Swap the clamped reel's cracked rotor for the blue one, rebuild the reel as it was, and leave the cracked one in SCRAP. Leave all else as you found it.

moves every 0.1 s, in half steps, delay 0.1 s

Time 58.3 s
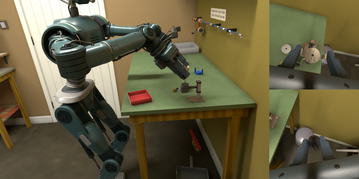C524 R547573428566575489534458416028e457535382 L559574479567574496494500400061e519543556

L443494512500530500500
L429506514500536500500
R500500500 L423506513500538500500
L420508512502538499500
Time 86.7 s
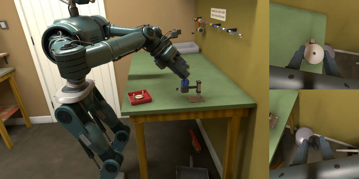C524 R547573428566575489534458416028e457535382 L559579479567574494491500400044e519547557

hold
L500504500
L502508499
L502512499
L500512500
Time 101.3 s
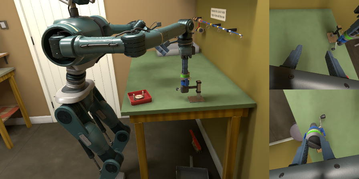C524 R558588478500600499520501598029e500537432 L543573527564571471459500409057e501545617

R504500501502618499500
R504500499502618499500
R504500499500618500500
R504500499500618500500
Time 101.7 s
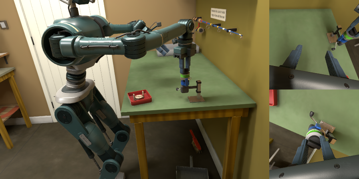C524 R558588479500600499586500551029e500538432 L543573527564571471459500409057e501545617

R504500499500616500500
R502500499500614500500
R501500498500594500500
R501500498501570502500
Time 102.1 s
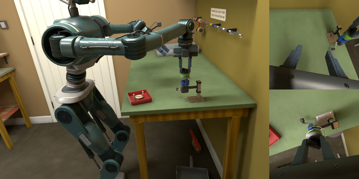C524 R559588479500600500596500471029e500539432 L543573527564571471459500409057e501545617

R501500498501538502500
hold
hold
R502500499500478500510
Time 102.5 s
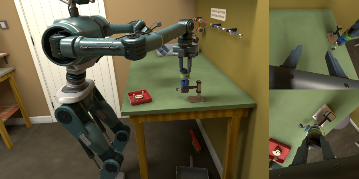C524 R559588479500600500581500442029e500540432 L543573527564571471459500409057e501545617

R502500499500450500509
R500500500500418500500
R498500501500396500500
R498500501502386499500
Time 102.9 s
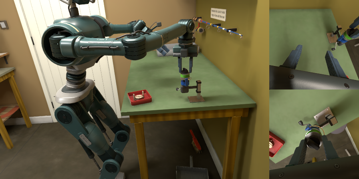C524 R559588479500600500596500471038e500539432 L543573527564571471459500409057e501545617

R500500500502384499500
R500500500500384500500
R500500500499382498500
R500500500501382498500
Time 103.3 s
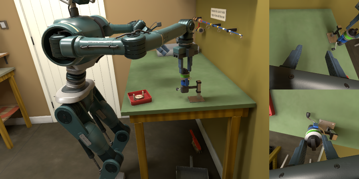C524 R559588479500600500587500550038e500538432 L543573527564571471459500409057e501545617

R499500498502384499500
R500500500500384500500
R501500502499384498500
R500500500501382498500
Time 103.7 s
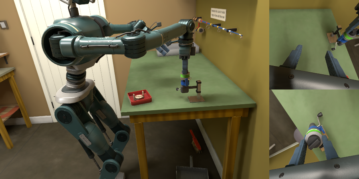C524 R559588478500600500521500598038e500538432 L543573527564571471459500409057e501545617

R499500498502382499500
R500500500502384499500
R501500502501384498500
R501500502501382498500
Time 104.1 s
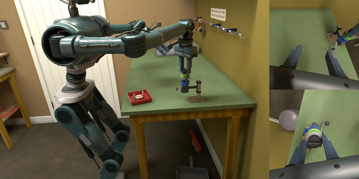C524 R559588478500600500442500581038e500537432 L543573527564571471459500409057e501545617

R500500500500382500500
R500500500500382500500
R500500500502384499500
R499500498501384498500
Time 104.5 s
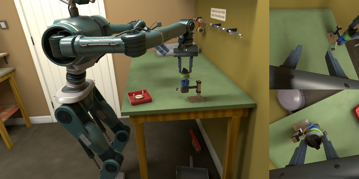C524 R559588479500600500401500511038e500536432 L543573527564571471459500409057e501545617

R499500498501384498500
R500500500499382498500
R500500500500382500500
R500500500500384500500
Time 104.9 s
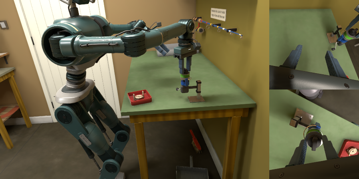C524 R559588478500600500426500433038e500536432 L543573527564571471459500409057e501545617

R500500500502384499500
R501500502502384499500
R500500500502388499500
R500500500499406498500
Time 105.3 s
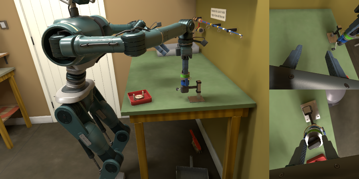C524 R559588478500600500499500400038e500536432 L543573527564571471459500409057e501545617

R500500500499434498481
R500500500500486500500
R500500500501536502500
R500500500501578502500
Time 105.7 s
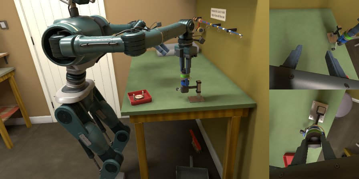C524 R559588478500600500543500410030e500536432 L543573527564571471459500409057e501545617

R500500500501602502500
R500500500499614502500
R500500500499618502500
R501500502501618502500
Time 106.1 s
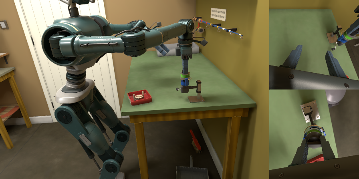C524 R559588478501600500479500402030e500536432 L543573527564571471459500409057e501545617

R501500502499616502500
R501500502499616504500
R501500502501616504500
R501500502501618504500
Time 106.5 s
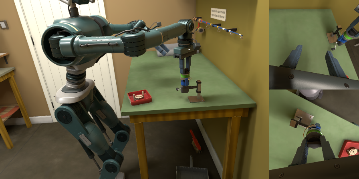C524 R559588478501600500413501450030e500536431 L543573527564571471459500409057e501545617

R501500502499618504500
R501500502499616504500
R501500504501616504500
R503500503501616504500
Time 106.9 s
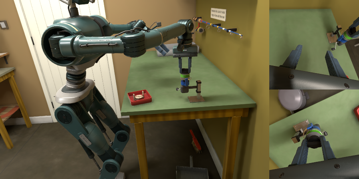C524 R559588478502600500405502532030e500536431 L543573527564571471459500409057e501545617

R503500503501616504500
R502500501501618504500
R502500501503618503500
R502500501503618503500
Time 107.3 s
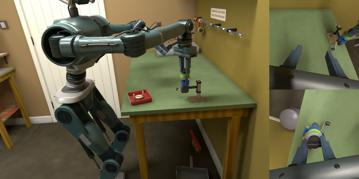C524 R558588478501600499459502591030e500536431 L543573527564571471459500409057e501545617

R502500501503616503500e502514506
R504500501503618503500
R504500501502616501500
R504500501502616501500
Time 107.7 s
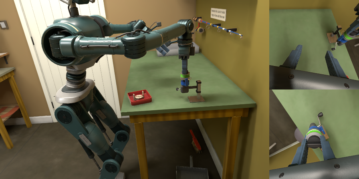C524 R558588478500600499541501591030e500538432 L543573527564571471459500409057e501545617

R504500501502618501500
R504500499502618499500
R504500499500618500500
R504500499501618502500
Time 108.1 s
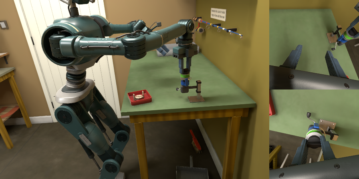C524 R558588479500600499595500532030e500539432 L543573527564571471459500409057e501545617

R502500499500614500500
R502500499500594500500
R502500499501568502500
R500500500500498500500
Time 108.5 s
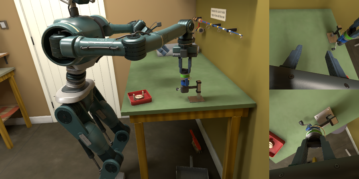C524 R559588479500600500590500456030e500540432 L543573527564571471459500409057e501545617

hold
hold
hold
hold
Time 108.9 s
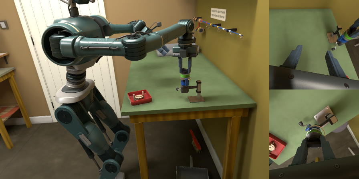C524 R559588479500600500590500456030e500540432 L543573527564571471459500409057e501545617

R500500500500480500510
R500500500500458500508
R500500500500436500500
R500500500500422500500
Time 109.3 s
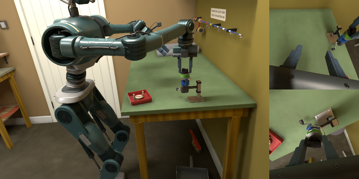C524 R559588479500600500597500474038e500540432 L543573527564571471459500409057e501545617

R500500500502414499500
R500500500502414499500
R500500500499428498500
R500500500499448498500
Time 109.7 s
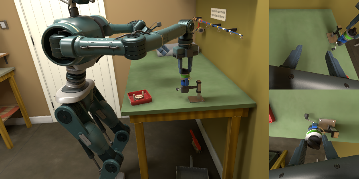C524 R559588479500600500594500533038e500539432 L543573527564571471459500409057e501545617

R500500500500472500500
hold
R500500500500498500500
R500500500500500500481
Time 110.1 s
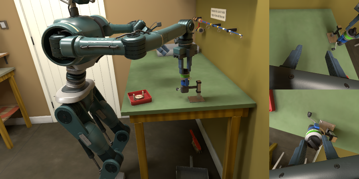C524 R559588479500600500587500549038e500539432 L543573527564571471459500409057e501545617

hold
hold
hold
R501500502500502500500
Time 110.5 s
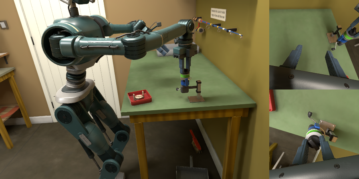C524 R558588478500600500587500550027e500539432 L543573527564571471459500409057e501545617

R501500502500514500500
R501500502500526500500
R501500502500534500500
R501500502500534500500
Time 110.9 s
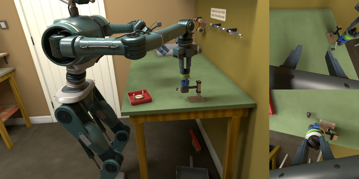C524 R559588479500600500592500540027e500539432 L543573527564571471459500409057e501545617

R501500502500528500500
R501500502500520500500
R500500500500498500500
hold
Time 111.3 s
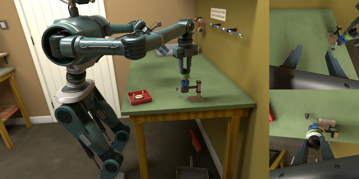C524 R558588479500600500596500528027e500539432 L543573527564571471459500409057e501545617

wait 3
R500500500500500500500
R500500500500504500500
R500500500500506500500
R500500500500508500510
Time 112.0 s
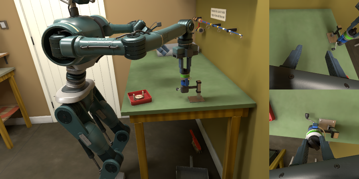C524 R558588479500600500596500530027e500539432 L543573527564571471459500409057e501545617

hold
hold
hold
R500498500500500500538
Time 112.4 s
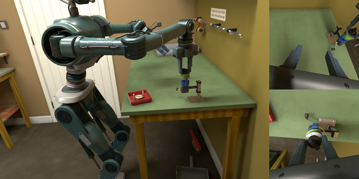C524 R558588479500600500596500527037e500539432 L543573527564571471459500409057e501545617

R500482500
R499462498
R498444492500500494500
R493438483499500488500
